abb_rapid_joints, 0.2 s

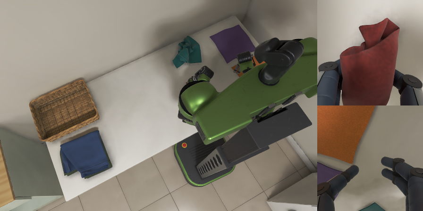R joints 15 -16 117 -26 -71 -138, 388 -351 141, 0 0 -100, -57 82 0, 39, tips 0 -28 145, 12 27 147, -12 27 147. L joints -43 9 74 -34 -102 -62, 413 -11 39, 0 -2 -100, 23 97 -2, 8, tips 0 12 143, 12 -13 144, -12 -13 145. Torso joints 765. Base. Camera -159 455 1560, 34 -12 -93, -40 -92 -3
T_ROB_R: MoveAbsJ [15.1,-16.0,117.3,-25.8,-70.5,-138.2], vmax, fine, tool0;
T_ROB_R: g_MoveTo 38.8;
T_ROB_R: Set_thumb [0.0,-28.5,145.4];
T_ROB_R: Set_index [11.5,27.4,146.8];
T_ROB_R: Set_middle [-11.5,27.4,146.9];
T_ROB_L: MoveAbsJ [-43.2,9.0,74.3,-34.1,-102.2,-61.7], vmax, fine, tool0;
T_ROB_L: g_MoveTo 7.5;
T_ROB_L: Set_thumb [0.0,11.8,142.8];
T_ROB_L: Set_index [11.5,-12.8,144.4];
T_ROB_L: Set_middle [-11.5,-12.8,144.6];
Set_torso [764.7];
Set_base [0.0,0.0,0.0];

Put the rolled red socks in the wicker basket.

T_ROB_R: g_MoveTo 39.0;
T_ROB_R: Set_thumb [0.0,-28.6,145.4];
T_ROB_R: Set_index [11.5,27.5,147.0];
T_ROB_R: Set_middle [-11.5,27.8,146.9];
T_ROB_L: MoveAbsJ [-42.8,7.5,81.9,-36.6,-104.9,-69.3], vmax, fine, tool0;
T_ROB_L: g_MoveTo 0.0;
T_ROB_L: Set_thumb [0.0,-12.6,128.5];
T_ROB_L: Set_index [11.5,6.9,135.5];
T_ROB_L: Set_middle [-11.5,7.6,135.6];
Set_base [0.0,0.1,0.0];
